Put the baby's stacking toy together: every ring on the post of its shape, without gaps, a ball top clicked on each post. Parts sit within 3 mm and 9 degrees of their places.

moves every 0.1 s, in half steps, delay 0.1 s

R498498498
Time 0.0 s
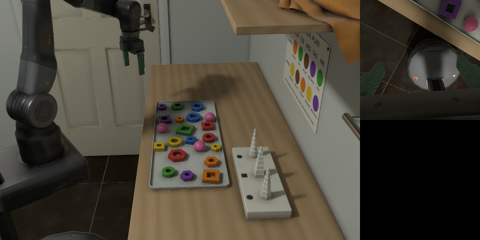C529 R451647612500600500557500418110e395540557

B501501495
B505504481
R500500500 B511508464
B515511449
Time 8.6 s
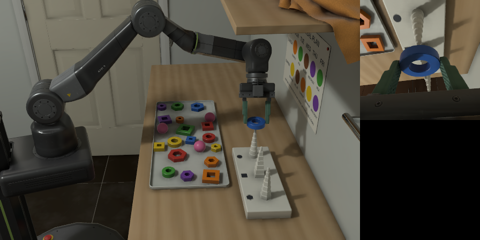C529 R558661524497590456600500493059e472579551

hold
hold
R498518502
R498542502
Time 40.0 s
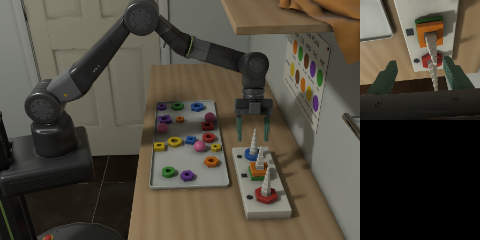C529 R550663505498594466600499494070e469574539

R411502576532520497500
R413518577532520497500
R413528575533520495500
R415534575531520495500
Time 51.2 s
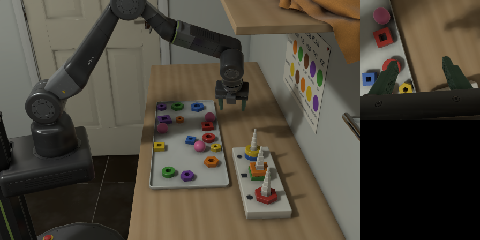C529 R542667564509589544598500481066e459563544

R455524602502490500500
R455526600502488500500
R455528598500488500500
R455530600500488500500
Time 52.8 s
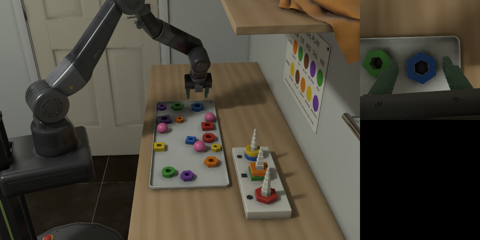C529 R514688630498589546600500506066e453569581

hold
R498498500
R498498498
R500498498
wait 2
R498498498
hold
R498512496
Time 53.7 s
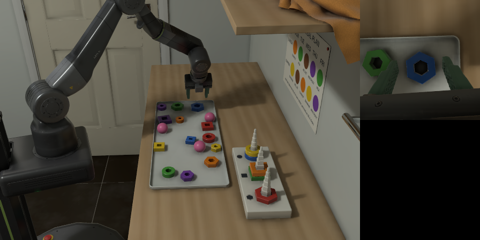C529 R515688630498589546600500506066e453569580

R499536494
R498550496
R498546498
R498532498
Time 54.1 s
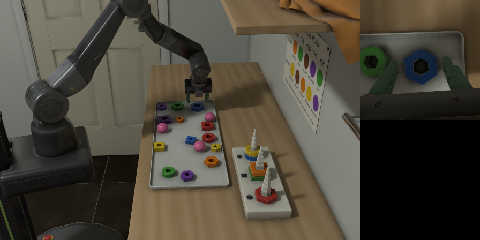C529 R515695629498589546600500506066e456573582

R498518498
R498510498
hold
hold
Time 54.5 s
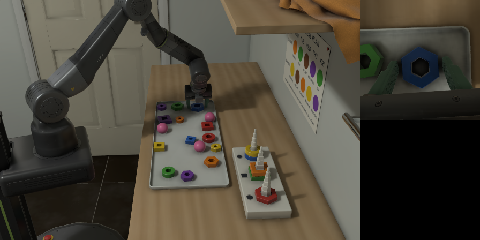C529 R514700629498589546600500506066e458576583

R498498498500500500474
hold
hold
hold
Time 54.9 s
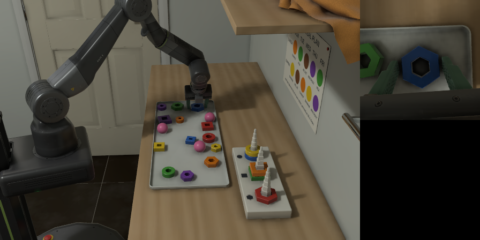C529 R514700629498589546600500506055e458576583

hold
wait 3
R501478492
R504458480
R512450451500502500500
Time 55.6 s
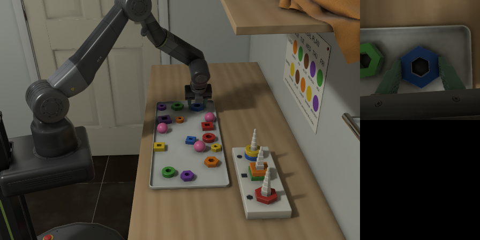C529 R515699629498589546600500506054e458575582

R521452422500504500500
R527456404500508500500
R527460402500512500500
R527462402500518502500
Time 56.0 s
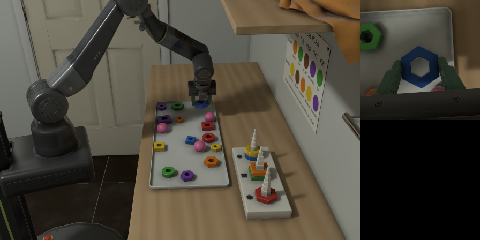C529 R519689614499589546600500503054e456568572

R527464402498520500500
R527466400498522500500
R527466400500522500500
R529468400500522500500
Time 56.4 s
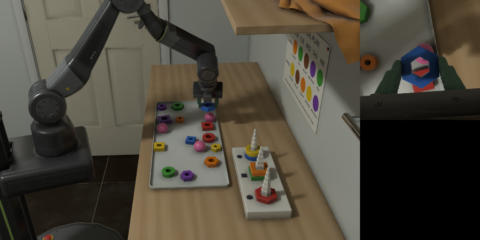C529 R525681593506589545599500488054e455562560

R529470400500522500500
R529470400500524500500
R529470400500524500500
R529470400498522500500
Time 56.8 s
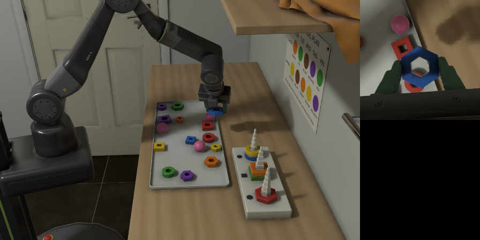C529 R531675571513589544596500471054e454559549

R527472400498522500500
R527474400500522500500
R529474398500524500500
R529476398500524500500
